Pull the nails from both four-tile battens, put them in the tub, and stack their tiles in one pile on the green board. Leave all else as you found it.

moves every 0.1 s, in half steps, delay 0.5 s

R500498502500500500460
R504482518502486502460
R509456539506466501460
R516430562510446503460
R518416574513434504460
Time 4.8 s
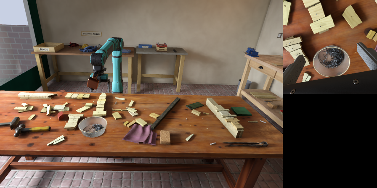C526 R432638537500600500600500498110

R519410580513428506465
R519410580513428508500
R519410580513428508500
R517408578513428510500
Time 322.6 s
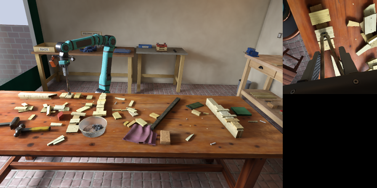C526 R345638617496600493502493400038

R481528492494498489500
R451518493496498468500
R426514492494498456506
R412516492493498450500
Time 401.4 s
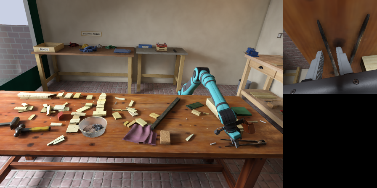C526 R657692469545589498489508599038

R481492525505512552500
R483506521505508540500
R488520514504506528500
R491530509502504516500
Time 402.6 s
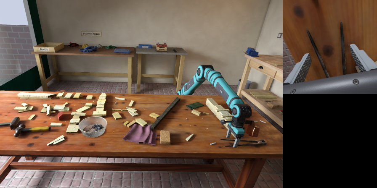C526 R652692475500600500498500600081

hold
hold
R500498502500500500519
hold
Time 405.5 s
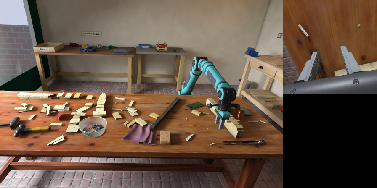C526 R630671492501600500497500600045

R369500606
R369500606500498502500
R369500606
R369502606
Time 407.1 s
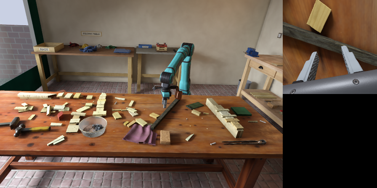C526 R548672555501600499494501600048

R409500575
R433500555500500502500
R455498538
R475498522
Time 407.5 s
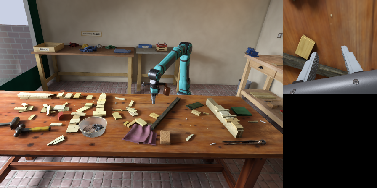C526 R528673571501600499494501600048

hold
hold
hold
R500496502
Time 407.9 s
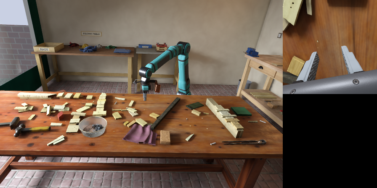C526 R512673584501600500493500600048

hold
hold
hold
R504496501
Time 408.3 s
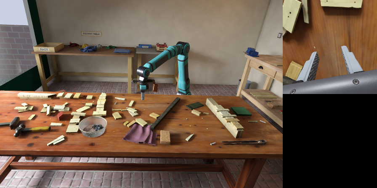C526 R509673586501600500493500600048

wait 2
B500498500
B500492500
B501484500
B502475500
B502466500
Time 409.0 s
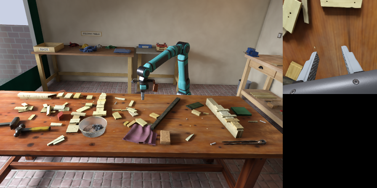C526 R509673586501600500493500600048

B502458500
B503451500
B503445500
B504439500
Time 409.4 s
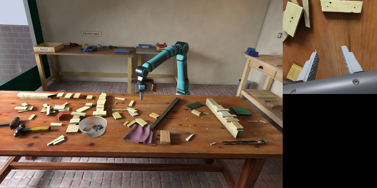C526 R505673586500600500493500600048

B504434500
B504431500
B504428500
B504426500
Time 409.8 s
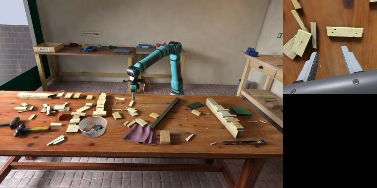C526 R487673585501600500493500600048

B504426500
B504427500
B504428500
B504431500
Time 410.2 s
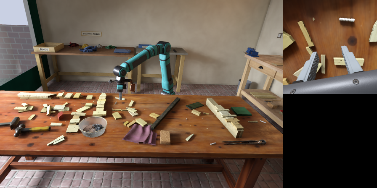C526 R459673584501600500493500600048

R502498502 B503435500
B503440500
B503445500
B503451499
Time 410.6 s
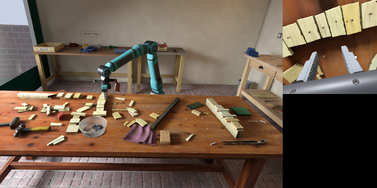C526 R429673583501600500493500600048

B503459500
B502467500
B501476500
B501484500
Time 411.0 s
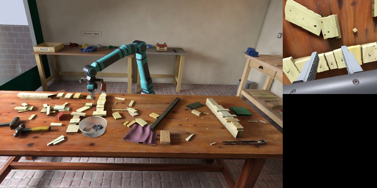C526 R402673582501600500493500600048

hold
hold
hold
hold
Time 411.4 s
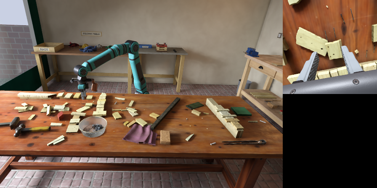C526 R386673581501600500493500600048

hold
R497522504500500500496
R491546507500502500500
R487566508
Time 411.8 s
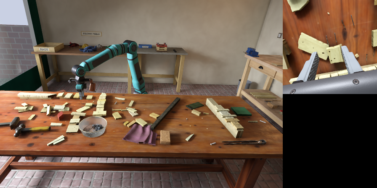C526 R384673580501600500493500600048

R487570508500502502496
R489564508500502502500
R493558507500502502497
R495552507
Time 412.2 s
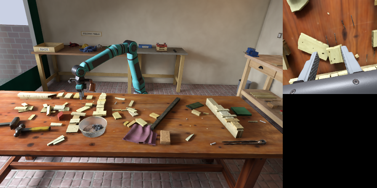C526 R383675581501600500493500600044

R499544504
R501536504
R502526502
hold
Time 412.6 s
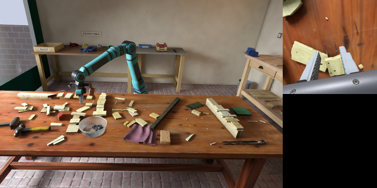C526 R381686582500600500494500600037

R502506500500500500496
R502502498
R501502494500500500496
R503502490
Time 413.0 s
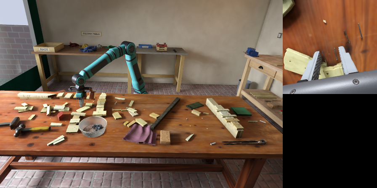C526 R380693582500600500495500600037

R502502488500500500496
R502502488
R501502492500500500496
R501502496
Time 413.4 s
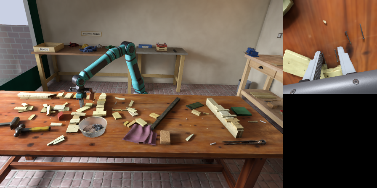C526 R380694582500600500495500600029

R502502500500500500496
hold
R502502502500500500496
hold
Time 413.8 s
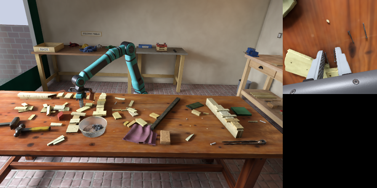C526 R380694580500600500495500600019

R502502502500500500497
hold
R500502502500500500497
hold
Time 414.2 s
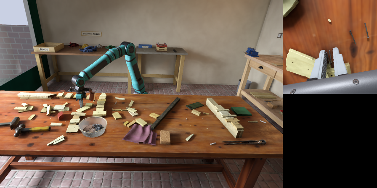C526 R380694580500600500495500600011

hold
R502490502
R506474501
R514450502500500500506
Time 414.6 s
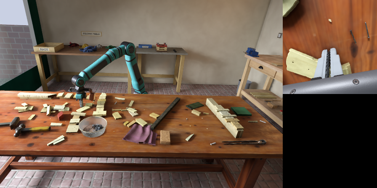C526 R381694580500600500495500600004

R523428503
R529416502
R531414504
R529426502
R523442503
R514462502
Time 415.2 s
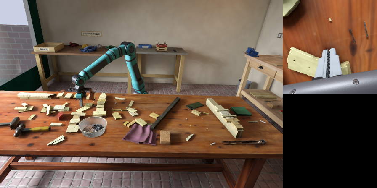C526 R381692580500600500495500600003

hold
R504490501
hold
hold
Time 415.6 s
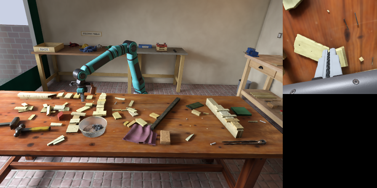C526 R386678580500600500495500600003

hold
R503496496
R517488461
R534482421
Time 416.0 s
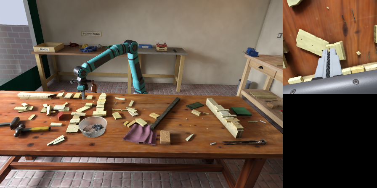C526 R387675580500600500495500600003

R548480380
R558486359
R562490348
R564494344
R565496340
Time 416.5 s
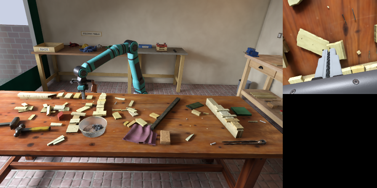C526 R388674577500600500495500600003

R565496340
R565498340
R565498342
R562498348
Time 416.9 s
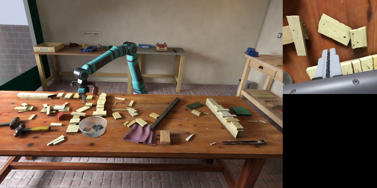C526 R395673559500600501495499600003

R560496359
R550496380
R541496402
R531496429
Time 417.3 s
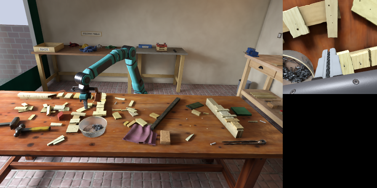C526 R405672534500600501495499600003

R522498453
R513498474
R506496487
hold
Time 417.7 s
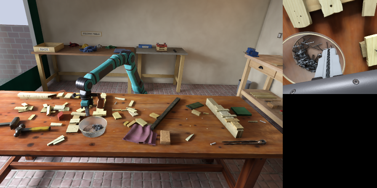C526 R414672511500600501495499600003

hold
R502498502
hold
hold
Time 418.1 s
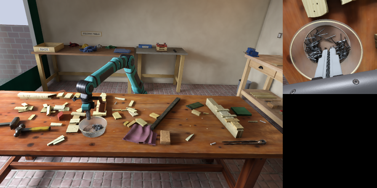C526 R418673502500600500495500600003

hold
R505530495
R511564488
R512586486
R511582488
R507560495
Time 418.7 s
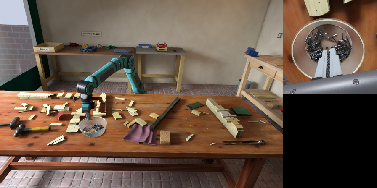C526 R418672501500600500495500600003

R504538499
R502520500
R502508502
hold
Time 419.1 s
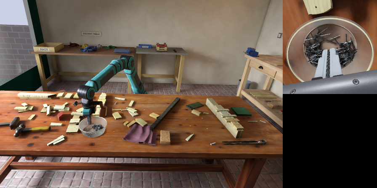C526 R419682499500600500495500600003

hold
hold
R502496502498500500522
hold
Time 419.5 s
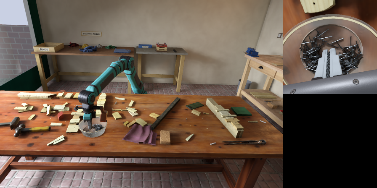C526 R419689499500600500495500600003

hold
hold
hold
hold
hold
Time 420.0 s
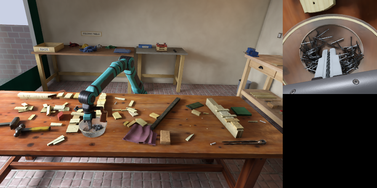C526 R420689499500600500495500600013

hold
hold
hold
hold
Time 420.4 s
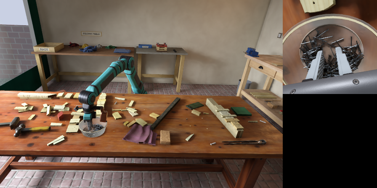C526 R420689499500600499495501600025

hold
hold
hold
hold
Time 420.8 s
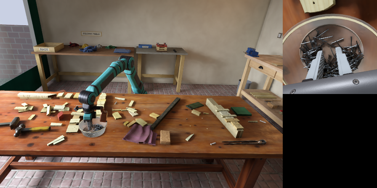C526 R420689499500600499495501600025

hold
hold
hold
R497454508
